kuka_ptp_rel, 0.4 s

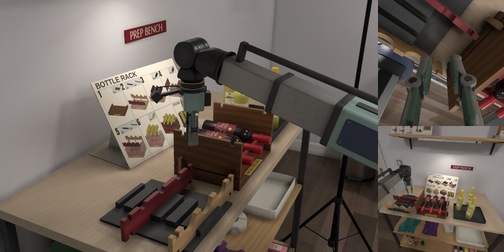R joints 8 104 117 117 0 -104 135, 718 -92 189, 0 -1 -100, 61 -80 1, 24. Torso joints 612. Camera 244 817 642, 43 -82 -38, -88 -47 0

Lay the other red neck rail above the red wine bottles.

PTP_REL {A1 -3.75, A2 -1.04, A3 3.5, A4 3.5, A5 0.11, A6 1.18, A7 -12.64}
